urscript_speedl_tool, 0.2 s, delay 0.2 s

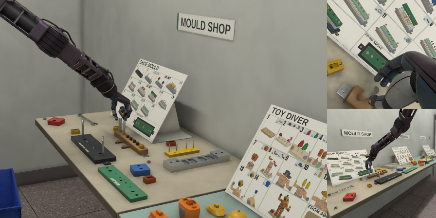R -151 510 1700, 1 100 0, 87 -1 49, 22, tips 12 22 105, 20 57 105, 5 57 105, -8 34 55, -18 33 50. Base. Camera 594, 1 27 96, 100 -4 0

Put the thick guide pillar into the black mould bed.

speedl(in_tool([0.003, 0.001, 0.013, 0.00, 0.00, 0.00]), a=5)
rq_move(188)
set_thumb([0.000, 0.000, 0.000])
set_index([0.000, 0.000, 0.000])
set_middle([0.000, 0.000, 0.000])
set_ring([0.000, 0.000, 0.000])
set_little([0.000, 0.000, 0.000])
set_base([0.000, 0.000, 0.00])
